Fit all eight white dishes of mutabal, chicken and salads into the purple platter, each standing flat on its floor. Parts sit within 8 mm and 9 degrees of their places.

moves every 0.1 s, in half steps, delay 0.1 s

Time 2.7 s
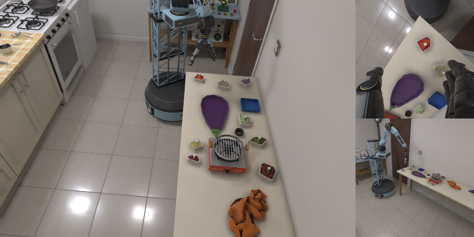C547 R554758638501600500587500550152t500408676i530590678m500590678r470590678e514604707

hold
Ri500503499r500503499
Ri500513494r500513494
Ri500520490r500520490
Ri500528482r500528482
Ri500522485r500522485
Ri500515489r500515489
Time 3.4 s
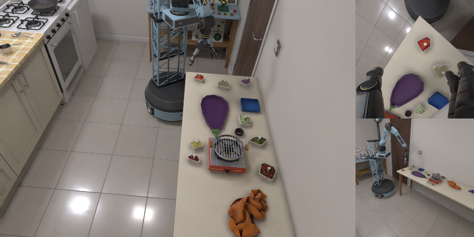C547 R554758638501600500587500550152t500407676i530613666m500590678r470613666e514604707

Ri500508494r500508494
hold
Rt500496498m500498500
Rt500493495m500499499
Rt500499499m500486505
Rt500520508m500486504
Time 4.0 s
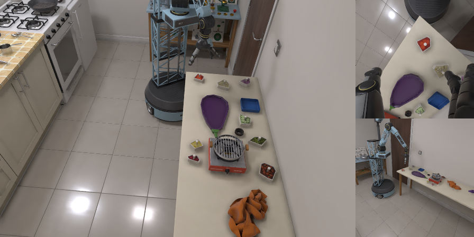C547 R554758638501600500587500550152t500404674i530624658m500588678r470624658e514604707

Rt500521508m500486504
Rt500521508m500486503
Rt500513504m500486503
Rt500510502m500486502
Rt500508502m500486502
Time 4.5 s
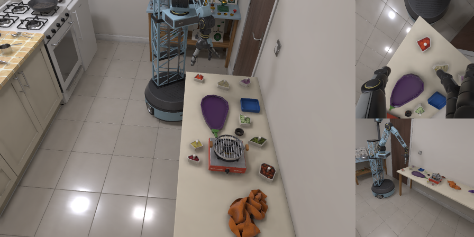C547 R554758638501600500587500550117t500426682i530624658m500566684r470624658e514604707

Rt500507501m500486501
Rt500507501m500488501
Rm500492500
Rt500506500m500494499
Rt500506500m500496499
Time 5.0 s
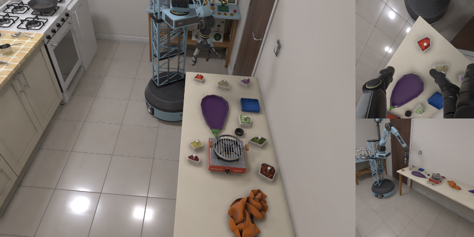C547 R554758638501600500587500550091t500435684i530624658m500549686r470624658e514604707

Rt500507500m500496499
Rt500507499m500496499 B500500496
Rt500508499m500496499 B500500489
Rt500508499m500496499 B500500480
R498500499t500508498m500496498 B500500472
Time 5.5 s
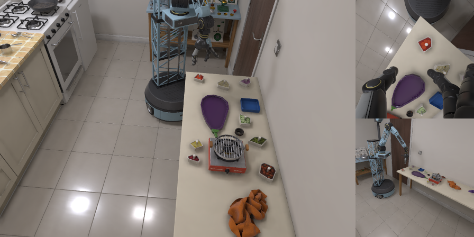C547 R552758637500600500588500548075t500445683i530624658m500543684r470624658e513604707

Rt500508498m500496498 B500500464
R498500499t500508498m500496499 B500500457
R497500501t500509497m500496498 B500500451
R497500501t500509497m500496498 B500500445
Rt500509497m500496498 B500500438
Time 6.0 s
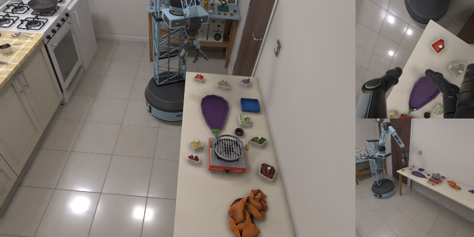C547 R529758633500600500594500535056t500457680i530624658m500537681r470624658e501604707

R498500499t500509496m500496498 B500500433
Rm500496498 B500500428
B500500424
B500500420
B500500418
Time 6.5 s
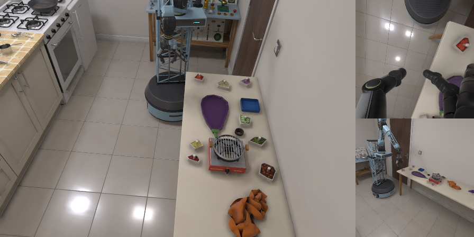C547 R489758632500600500599500511041t500467676i530624658m500531678r470624658e481604711

B500500417
B500500416
B500500415
B500500415
B500500417
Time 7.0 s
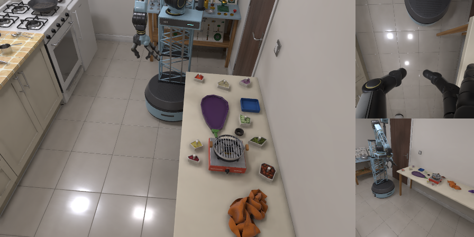C547 R443758644500600500598499481040t500467676i530624658m500531678r470624658e459604722

B500500420
B500500423
B500500426
B500500430
B500500435
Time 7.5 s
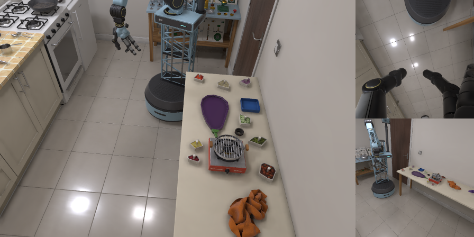C547 R405758667500600499589499455040t500467676i530624658m500531678r470624658e442604738

B500500440
B500500446
B500500453
B500500461
R503498499 B500500468
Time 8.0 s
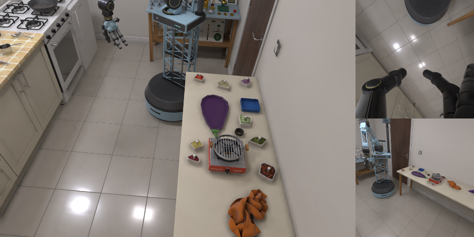C547 R383758689500600499579499439040t500467676i530624658m500531678r470624658e432604752

B500500476
R501500498 B500500484
R502500496 B500500492
B503500497
B509500500
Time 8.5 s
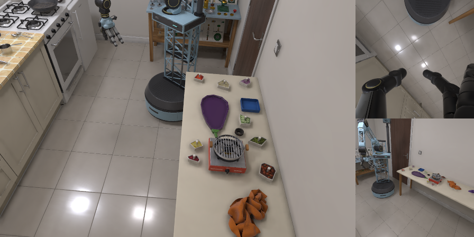C547 R377758697500600499575499434040t500467676i530624658m500531678r470624658e429604758

B517500501
B525500501
B534500500
B542500500
R498502499 B549500500
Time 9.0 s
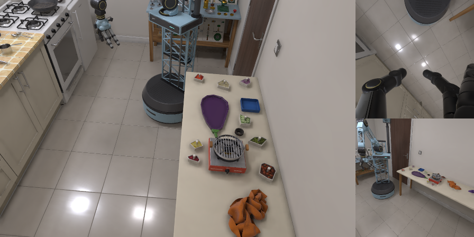C547 R370757688500600499575500434040t500467676i530624658m500531678r470624658e423604751

B555500500
B561500500
B567500500
B571500500
B573500499
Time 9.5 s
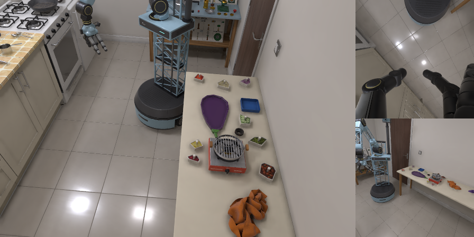C547 R350758666500600499575500434040t500467676i530624658m500531678r470624658e404604729

B575500499
B576500499
B577500500
B576500500
B574500500
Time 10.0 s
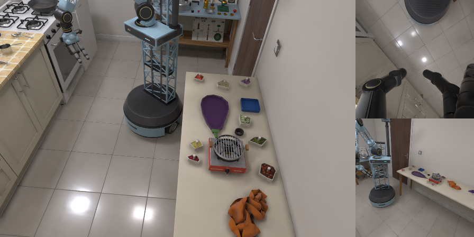C547 R324758637500600499575500434040t500467676i530624658m500531678r470624658e379604701

B570500499
B566500499
B562500500
B557500500
B550500500
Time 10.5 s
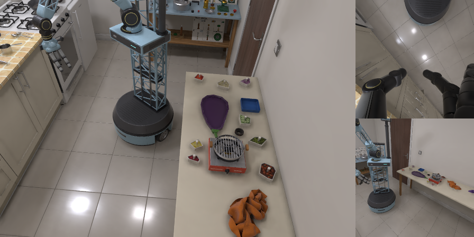C547 R300758609500600500575500434040t500467676i530624658m500531678r470624658e352604670

B542500500
B535500500
B527500500
B519500500
B510500500
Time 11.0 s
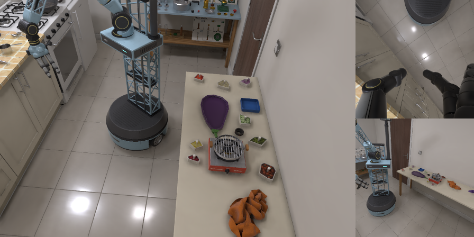C547 R289758597500600500575500434040t500467676i530624658m500531678r470624658e342604659

B504500501
B502500505
B504500511
B508500517
B511500522
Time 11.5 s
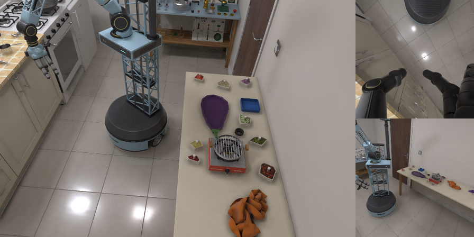C547 R289758593500600499576499435040t500467676i530624658m500531678r470624658e340604655

R501500498 B513500528
B516500534
B519501539
B522501544
R501500498 B524501548
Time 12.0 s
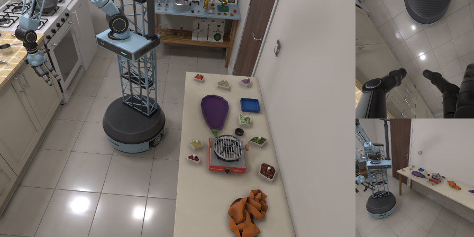C547 R297758570500600499584499446040t500467676i530624658m500531678r470624658e340604638

B526501552
R501500498 B528502557
B531502562
B533502565
B534502568
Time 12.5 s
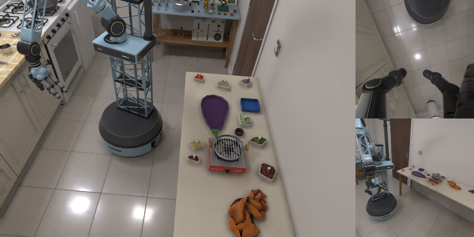C547 R316758536500600500593499464040t500467676i530624658m500531678r470624658e344604611

B536503573
R503500499 B537503576
B539503577
B540503578
B541503582
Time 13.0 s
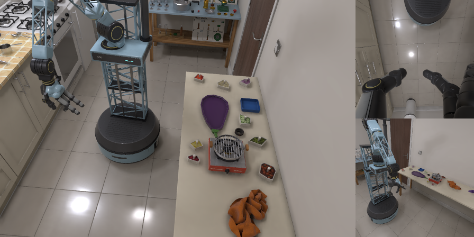C547 R351758498501600500600499490040t500467676i530624658m500531678r470624658e357604578

B542503584
B542504585
B543504587
B543504586
R502498501 B543504585
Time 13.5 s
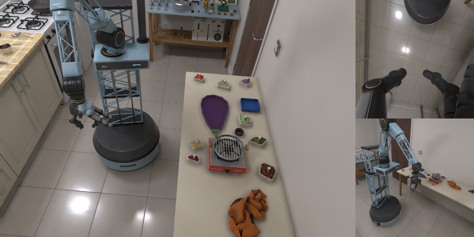C547 R400758468501600500598500521040t500467676i530624658m500531678r470624658e382604546

B543504586
B543504585
B542504584
B541504583
B541504581
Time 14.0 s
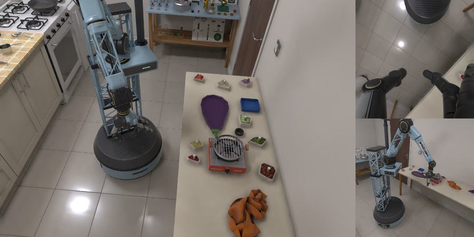C547 R451758456501600500588499547040t500467676i530624658m500531678r470624658e409604528

B540504578
B538503576
B537503573
B535503570
R500500500 B534503568
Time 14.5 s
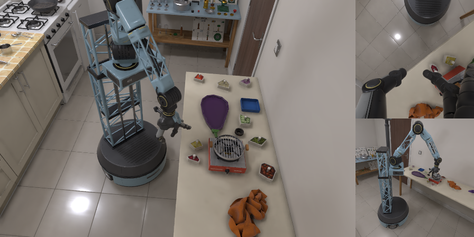C547 R508758458500600500570500571040t500467676i530624658m500531678r470624658e450604513

B532503563
B530502558
R498500499 B528502553
B526502549
B523502545
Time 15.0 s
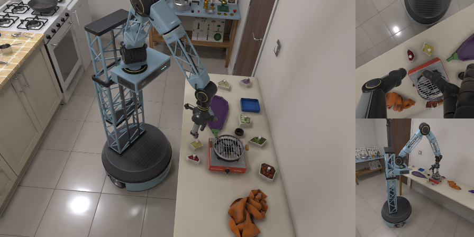C547 R543758469500600500555500583040t500467676i530624658m500531678r470624658e473604512

B520502539
B518501535
B516501530
B513501525
R498500499 B510501521
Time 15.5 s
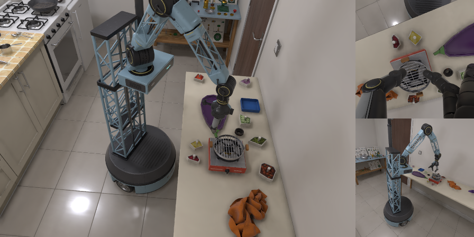C547 R566758480500600500544500590040t500467676i530624658m500531678r470624658e492604513

B508501516
R497500496 B505501511
hold
hold
R499498502
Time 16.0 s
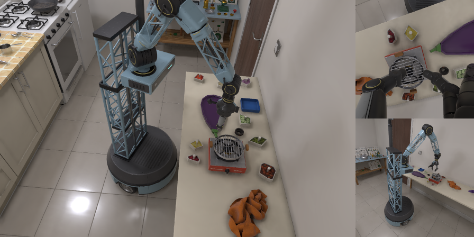C547 R572758482500600500540500591040t500467676i530624658m500531678r470624658e498604514

hold
hold
hold
hold
R489512495500492500500t500503500m500496500 B500500500
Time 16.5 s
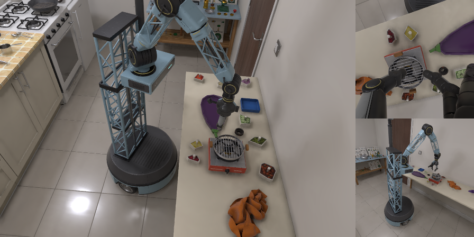C547 R572758483500600500540500592040t500467676i530624658m500531678r470624658e498604514

R474526485500484500500t500505500m500494500
R453548469500470500500
R437564457500458500500t500501500m500499500
R423578452502450501500t500505499i500500499m500491498r500500499
R418582449503448499500t500501500i500501499m500498500r500501499
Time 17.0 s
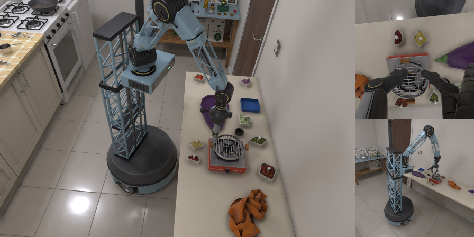C547 R562768477500600501517499599031t500471676i530623658m500526678r470624658e496608507

R418584449503446499500t500503499m500495498
R420584450504446500500t500501501m500502501
R428582452504452502500i500504496r500504496
R438574459502460501500
R457556474502472501500
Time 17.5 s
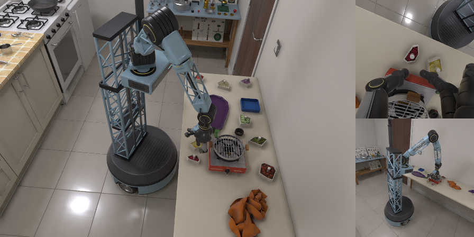C547 R542790464499600504472496596026t500474676i530622659m500523678r470622659e487621487

R478536486502486501500i500504496m500501500r500504496
R492518494r500503497
hold
R499500502499500502500
hold
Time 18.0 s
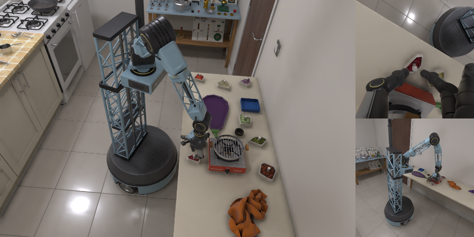C547 R538797462498600505462495593027t500474676i530622660m500524678r470621660e485627480

R500500500500500500500r500503497
R500508500
R500522500
R503530499r500503497
R503530499
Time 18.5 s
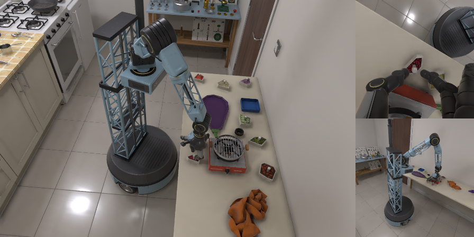C547 R538800462498600505463494593027t500474676i530622660m500524678r470620661e487630478

R500520500r500503497
Rr500503497
Rr500503497
Rr500503497
hold
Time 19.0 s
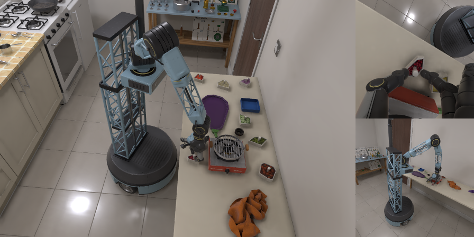C547 R538803461498600505462495593027t500474676i530622660m500524678r470617664e488631477

Rt500503500i500503497m500498500r500508493
R501502498t500506500m500494500
hold
Rt500506500m500494500
R500502500t500506500m500494500
Rt500505498i500503497m500492497r500502498
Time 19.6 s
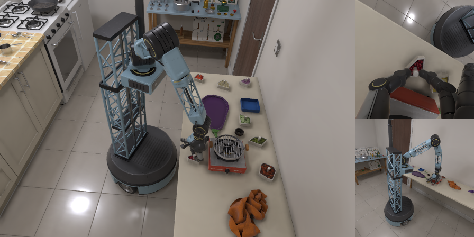C547 R538803461498600505462495593017t500479676i530621660m500519679r470621660e489632477

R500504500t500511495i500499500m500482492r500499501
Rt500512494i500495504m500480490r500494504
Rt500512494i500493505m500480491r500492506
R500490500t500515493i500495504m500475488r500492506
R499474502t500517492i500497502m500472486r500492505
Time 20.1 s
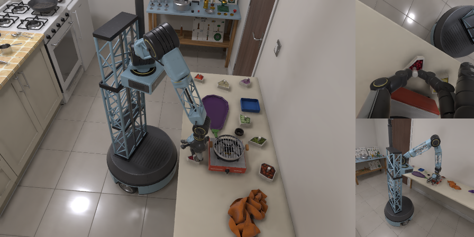C547 R538804461498600505462495593009t500483675i530611668m500516677r470615665e489632477

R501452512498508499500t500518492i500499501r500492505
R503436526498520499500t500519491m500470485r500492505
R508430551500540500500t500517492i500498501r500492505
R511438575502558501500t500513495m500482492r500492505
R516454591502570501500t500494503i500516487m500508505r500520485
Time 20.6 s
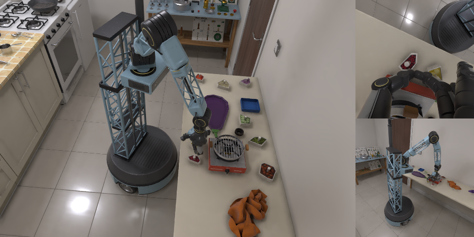C547 R538792466499600504476496597000t500488673i530609670m500506673r470604672e486622485

R523470597500576500500t500496502i500517487m500504503r500522484
R528482595500576500500t500504499i500509493m500494498r500515490
R528488582500568500500t500498502i500506495m500505502r500509493
R517494547502540501500m500505502
hold
